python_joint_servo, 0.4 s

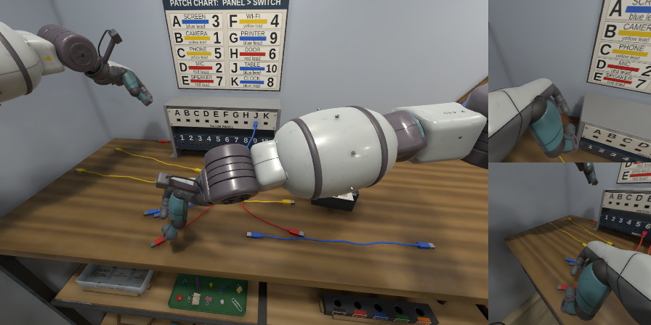R joints 132 33 -102 127 -127 48 -77, 583 153 75, -21 49 -85, 95 31 -6, 14, tips 24 34 133, 26 82 136, 9 54 93. L joints 143 49 -102 81 -94 46 -112, 979 256 252, 19 -53 -83, -94 -34 -1, 14, tips 24 -34 133, 26 -82 135, 9 -54 93. Torso joints 291. Base. Head -5 34. Camera 263 -8 460, 83 -7 -56, -9 -100 0
right.servo_j([2.299, 0.580, -1.779, 2.216, -2.209, 0.840, -1.340])
right.gripper.move(0.014)
right.move_thumb(0.024, 0.034, 0.133)
right.move_index(0.026, 0.082, 0.136)
right.move_middle(0.009, 0.054, 0.093)
left.servo_j([2.501, 0.849, -1.789, 1.409, -1.636, 0.800, -1.951])
left.gripper.move(0.014)
left.move_thumb(0.024, -0.034, 0.133)
left.move_index(0.026, -0.082, 0.135)
left.move_middle(0.009, -0.054, 0.093)
torso.move(0.291)
base.move(0.000, 0.000, 0.000)
head.move(-0.086, 0.592)

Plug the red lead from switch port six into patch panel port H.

right.servo_j([2.220, 0.583, -1.805, 2.209, -2.339, 0.764, -1.373])
right.move_index(0.025, 0.082, 0.136)
right.move_middle(0.009, 0.054, 0.092)
left.servo_j([2.496, 0.849, -1.791, 1.409, -1.638, 0.796, -1.950])
left.move_index(0.025, -0.082, 0.135)
left.move_middle(0.009, -0.055, 0.092)
torso.move(0.294)
head.move(-0.085, 0.592)
